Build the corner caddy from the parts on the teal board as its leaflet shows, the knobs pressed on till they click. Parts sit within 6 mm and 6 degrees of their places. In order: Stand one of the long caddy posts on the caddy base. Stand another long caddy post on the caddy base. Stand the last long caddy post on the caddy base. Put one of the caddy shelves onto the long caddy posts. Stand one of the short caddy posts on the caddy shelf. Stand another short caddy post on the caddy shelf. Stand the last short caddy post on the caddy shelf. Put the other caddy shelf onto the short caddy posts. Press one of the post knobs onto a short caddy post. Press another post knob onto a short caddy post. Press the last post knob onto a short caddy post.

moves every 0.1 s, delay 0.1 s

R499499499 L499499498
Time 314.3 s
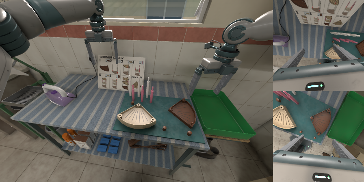C541 R583582342500600500600500509128e635490279 L453566393500600500600500509128e410511320

B499497498
B498488493
B496475487
B493462481
L507498499 B491451475
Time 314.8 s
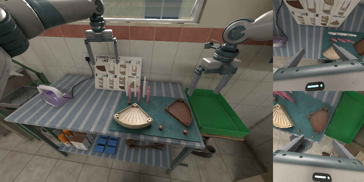C541 R583582342501600500600499509128e635490280 L453566393501600500600499509128e409511319

B489442470
B488437467
B486435465
B486435465
B487437467
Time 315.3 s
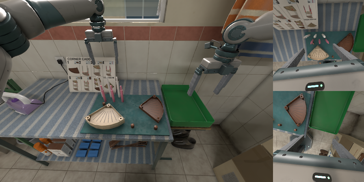C541 R583582342500600500600500509128e630490280 L453566393500600500600500509128e405511318

B489442469
B491449473
B493459478
B495471485
B497484491
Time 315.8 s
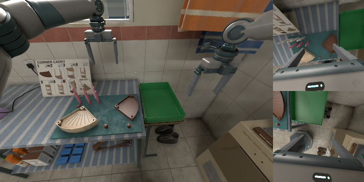C541 R582582342499600500600501509128e631490280 L452566393499600500600501509128e406511319

hold
hold
hold
hold
hold
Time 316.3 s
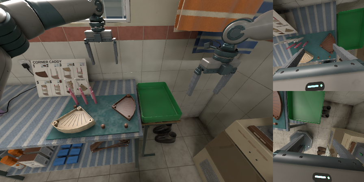C541 R583582342500600500600500510128e635490279 L452566393500600500600500510128e410511320

hold
hold
hold
hold
hold
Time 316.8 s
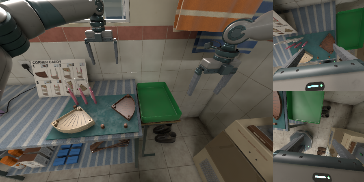C541 R583582342500600500600500509128e635490279 L453566393500600500600500509128e410511320

hold
hold
L491503499
L481509500500500500487
L466517501
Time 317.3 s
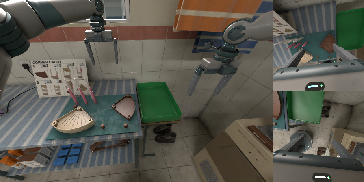C541 R583582342500600500600500509128e635490279 L452566393500600500600500509128e409511320

L455524501500500500460
L446528502500500500460e467517493
L442530502500500500460
L440530503500500500464
L440529502500500500461
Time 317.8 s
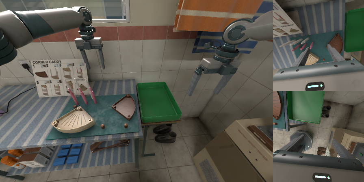C541 R583582342500600500600500509128e635490279 L433576394500600500600500509066e398517318

L441530503
L444530502e476519493
L457529501
L471525500
L486517500
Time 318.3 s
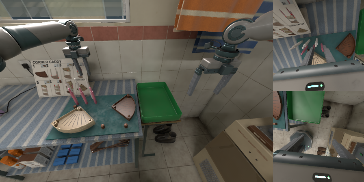C541 R583582342500600500600500509128e635490279 L412588395500600499600500509041e387524314

hold
hold
hold
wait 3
L500498497
hold
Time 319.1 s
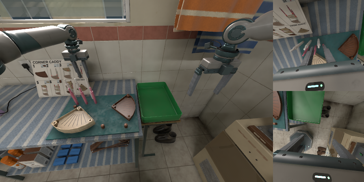C541 R583582342500600500600500509128e635490279 L410592396500600500600500509041e385527314

hold
hold
hold
L500506499
L500514500
L500527500501501500500
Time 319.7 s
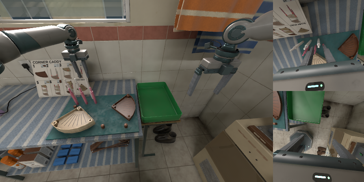C541 R583582342500600500600500509128e635490279 L410592395500600500600500509041e384527314

L500536500
L500542500
L500543499e499522506
L499538499e500518504
L499529498
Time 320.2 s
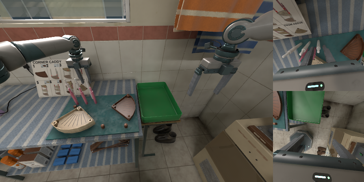C541 R583582342500600500600500509128e635490279 L410606396500600500600500509041e383534315

L500517499
hold
hold
L500500499500500499460
L499499499500500499460
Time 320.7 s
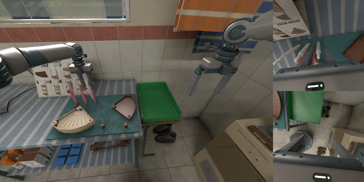C541 R583582342500600500600500509128e635490279 L410613396500600500600500509041e382537315

L499499499500500500463
L499499498500500500500
L500498498
L500490498
L501481499
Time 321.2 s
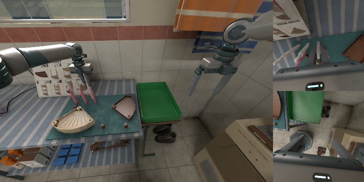C541 R583582342500600500600500509128e635490279 L410613396500600500600500509017e382537315

L506472498
L515467495
L531469490e511482503
L546474485e514481504
L557482478e514483504
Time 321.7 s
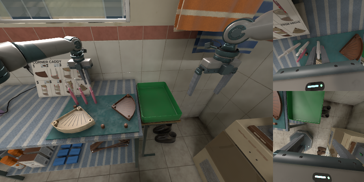C541 R583582342500600500600500509128e635490279 L414604395500600501600500509017e383532314

L561488472e513486504
L561491467e511488503
L559493464e511488503
L557494461e512490504
L557494460e514488504
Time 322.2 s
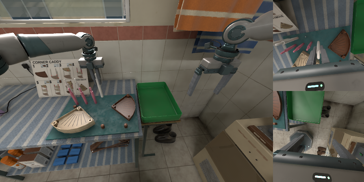C541 R583582342500600500600500509128e635490279 L437599385500600501600500509017e387525315

L556494458
L556494457
L555495456
L554495456
L554496456e527487508
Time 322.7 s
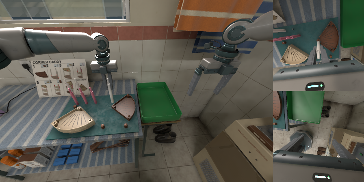C541 R583582342500600500600500509128e635490279 L460597369500600501600500509017e393520316

L553498456e530487508
L551500457e531488508
L546504460
L535509469
L522512480
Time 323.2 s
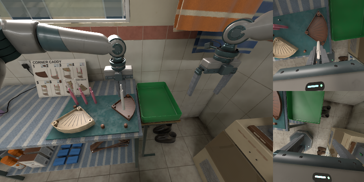C541 R583582342500600500600500509128e635490279 L481597352500600501600500509017e404515319

L511510489
L504506495
hold
hold
hold
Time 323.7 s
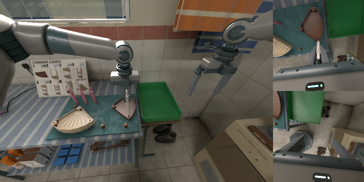C541 R582582342500600500600500509128e635490279 L487600347500600500600500509017e408515321

L499504500
L499510500
L499514500
L499515499
L499516499
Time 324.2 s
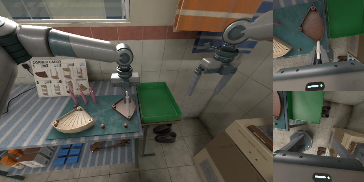C541 R583582342500600500600500509128e635490279 L487603348500600500600500509017e408517322

L499518499
L499514499
hold
hold
hold
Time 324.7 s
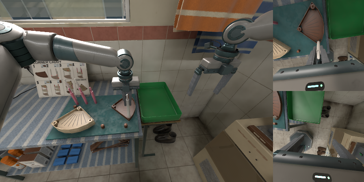C541 R583582342500600500600500509128e635490279 L487608348500600500600500509017e408520323

L499503499500500500500
hold
L499503499500500500525
hold
hold
hold
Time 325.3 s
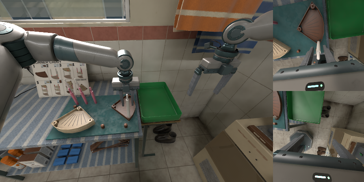C541 R583582342500600500600500509128e635490279 L487609348500600500600500509042e408520323

L499493498
L499484498e501490497
L498472505
L496461516
L487457528
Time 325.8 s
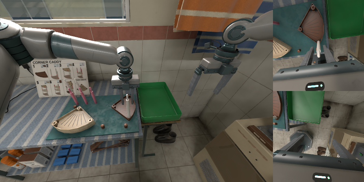C541 R583582342500600500600500509128e635490279 L487604348500600500600500509042e408518323

L474461536
L459468538
L446477536e473500489
L439483531e468502487
L434488527e466504486
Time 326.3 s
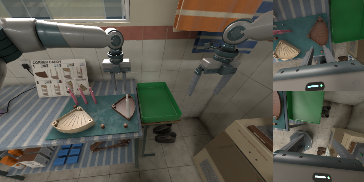C541 R582582342500600500600500509128e635490279 L474591362500600500600500509042e402515319

L433491524e465507486
L431493523e466509486
L431495522e468509486
L430496521e471510487
L430497521e474511488
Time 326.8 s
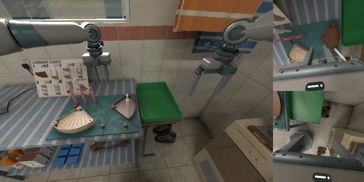C541 R583582342500600500600500509128e635490279 L448588372501600500600499508042e388517313

L431498521e478511490
L431499522e482511492
L432499523e486510494
L432499524
L433500525
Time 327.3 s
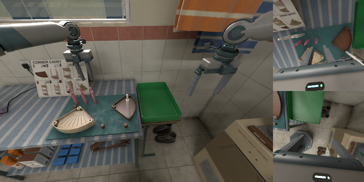C541 R583582342500600500600500509128e635490279 L420587382501600500600499508042e378521308

L435502526
L438505526
L449508523
L464512518e509511511
L480512510
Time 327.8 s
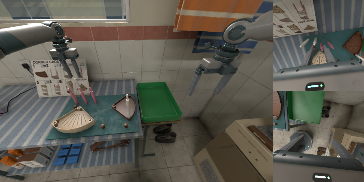C541 R583582342500600500600500509128e635490279 L396589392501600500600499509042e377527308

L491508504
L497503501
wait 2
L500499499
L500500499
L500506499
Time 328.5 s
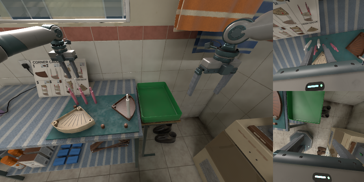C541 R583582342500600500600500509128e635490279 L392592394500600500600500509042e378528310

L501514498
L501526498500499500500
L501535498
L500541499
L499543499e499521505
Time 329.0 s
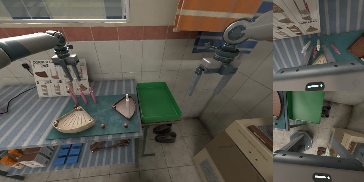C541 R583582342500600500600500509128e635490279 L392600394500600500600500509042e377532310

L500537499
L500529498
L500517498500500500500
hold
hold
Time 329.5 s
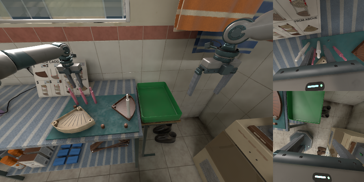C541 R583582342500600500600500509128e635490279 L392613394500600500600500509042e375538310

L500500499500500500460
L501499499500500500460
L500499499500500500465
hold
L500497499
L500489499
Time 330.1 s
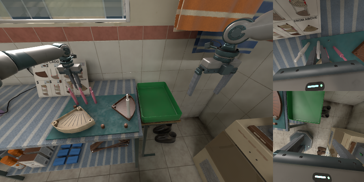C541 R583582342500600500600500509128e635490279 L392614394500600500600500509017e375539311

L502479499
L510470499
L522466499
L540469500e520481510
L556475502
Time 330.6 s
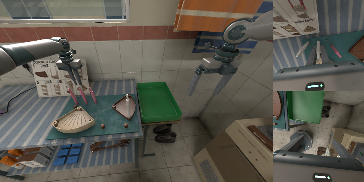C541 R583582342500600500600500509128e635490279 L396605394500600500600500510017e377535311

L568484503
L573490504
L575494504e540495522
L575496503e543494522
L575496503
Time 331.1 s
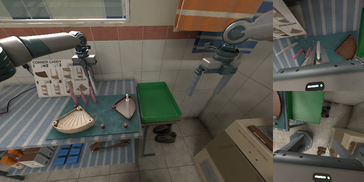C541 R583582342500600500600500509128e635490279 L423599396499600499600501509017e388530317

L575497503
L575498503
L574499504
L574499503e556502518
L573499503e560501516
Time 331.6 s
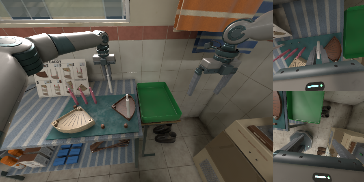C541 R583582342500600500600500509128e635490279 L453599398499600499600501509017e406529325

L572499502
L566500502
L551503501
L534506501
L517506500
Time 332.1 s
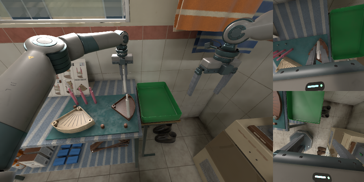C541 R582582342500600500600500509128e634490279 L479599400499600499600501509017e428530330

hold
hold
hold
hold
L499501497
L499504496501500500500
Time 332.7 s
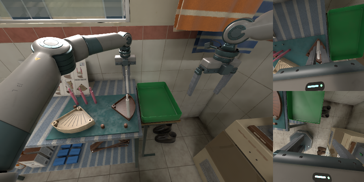C541 R582582342500600500600500509128e635490279 L482601400500600500600500510017e432531331

L499507496
L499509497
L499510498
L499512498
L499514498
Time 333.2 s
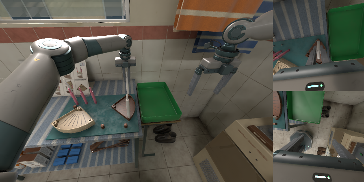C541 R582582342500600500600500509128e635490279 L483604399500600500600500509017e430532331

L499515498e504508503
L499511499
hold
hold
hold
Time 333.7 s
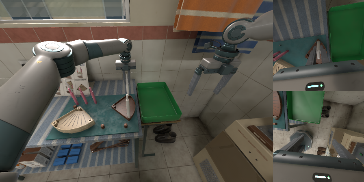C541 R582582342500600500600500509128e635490279 L482608399500600500600500510017e430534332

hold
L499502499500500500525
hold
hold
hold
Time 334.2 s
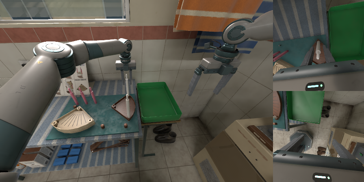C541 R582582342500600500600500509128e635490279 L482609399499600500600501510042e430535332

L499496498
L499488498
L499477498
L500460499
L499446499
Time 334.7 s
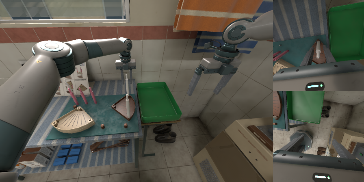C541 R582582342500600500600500509128e635490279 L482607399499600500600500510042e430533331

L493437498e509471493
L484437498e503470492
L467447497e489474492
L451460498e474482491
L437475497e460490491
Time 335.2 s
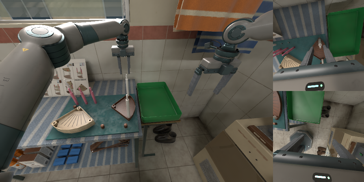C541 R582582342500600500600500509128e634490279 L479584399499600501600500509042e430522328

L430486497e454495490
L427494496e452499489
L427498496e453502488
L427500495e455504488
L427502495e457506487
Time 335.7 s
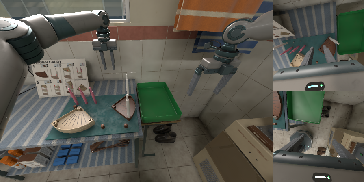C541 R583582342500600500600500509128e635490279 L452578399500600501600500510042e411519323

L426503495e459507486
L426504494500501500500e461508486
L426505494e463509485
L426506493e466509486
L427508493e469510487
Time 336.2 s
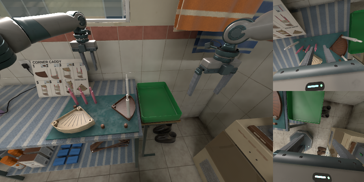C541 R583582342500600500600500509128e635490279 L423579397500600500600500509042e393520317

L427509493e471511487
L427510492e473512488
L428511492e476513489
L430513492e479514490
L436516492e482516492
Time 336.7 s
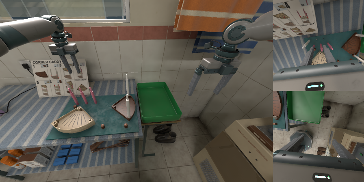C541 R583582342500600500600500509128e635490279 L394583395500600500600500509042e380525310

L450519493e487515496
L467520495
L483515497
hold
hold
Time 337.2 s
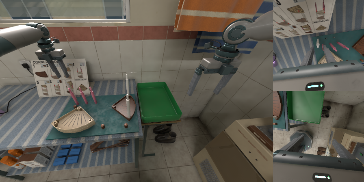C541 R583582342500600500600500509128e635490279 L376591393500600500600500509042e374530307

hold
hold
hold
L501506498
L501514498
L501527498
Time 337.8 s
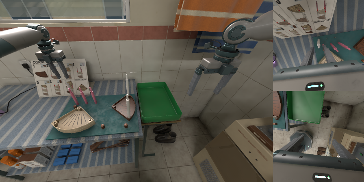C541 R583582342500600500600500509128e635490279 L375592392500600500600500509042e374530307

L500536499500499500500
L500543499
L500544498e498520504
L500538498500500500500
L500529498
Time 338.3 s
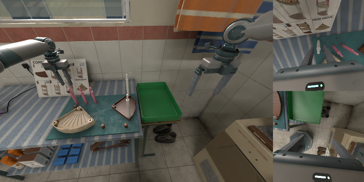C541 R583582342500600500600500509128e635490279 L375607392500600500600500509042e372537307

L501517498
hold
hold
L500500499500500500460
L500499499500500500460
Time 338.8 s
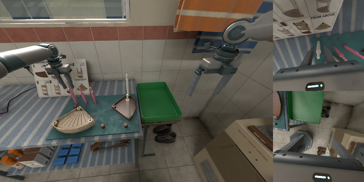C541 R583582342500600500600500509128e635490279 L375614392500600500600500509042e371540307

L500499499500500500460
hold
L500497499
L500489499
L502479499
L510470499
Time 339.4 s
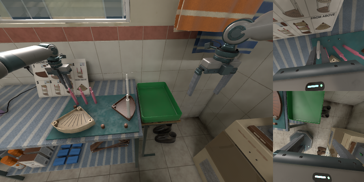C541 R583582342500600500600500509128e635490279 L375613392500600500600500509017e371540307

L521465499
L539467504
L554473508e526484517
L567481510e531487520
L573487508e532489520
